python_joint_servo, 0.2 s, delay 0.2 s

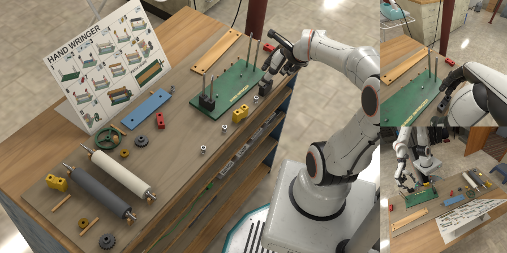R joints 63 -20 141 2 28 24, 314 -351 117, 42 15 -90, -2 -98 -18, 66, tips 21 23 177, 33 110 178, 9 110 178, -14 57 94, -31 56 85. Torso joints 410. Camera 212 754 1172, 20 -59 -78, -94 -33 1
arm.servo_j([1.097, -0.347, 2.466, 0.041, 0.491, 0.422])
arm.gripper.move(0.066)
arm.move_thumb(0.021, 0.023, 0.177)
arm.move_index(0.033, 0.110, 0.178)
arm.move_middle(0.009, 0.110, 0.178)
arm.move_ring(-0.014, 0.057, 0.094)
arm.move_little(-0.031, 0.056, 0.085)
torso.move(0.410)

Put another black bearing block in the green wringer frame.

arm.servo_j([1.117, -0.307, 2.468, -0.258, 0.489, 0.870])
arm.move_index(0.034, 0.109, 0.178)
arm.move_little(-0.030, 0.056, 0.084)
